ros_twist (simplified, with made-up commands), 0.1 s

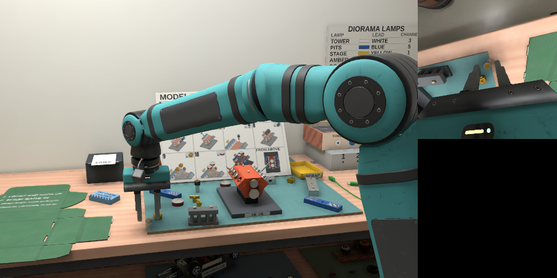R 462 584 43, 0 0 -100, -33 94 0, 32. Camera -433 289 473, 96 15 -24, 15 -99 -1

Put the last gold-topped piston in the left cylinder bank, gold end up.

twist: {linear: {x: 0.000, y: 0.001, z: -0.014}, angular: {x: 0.00, y: 0.00, z: 0.00}}
gripper: {position: 0.032}
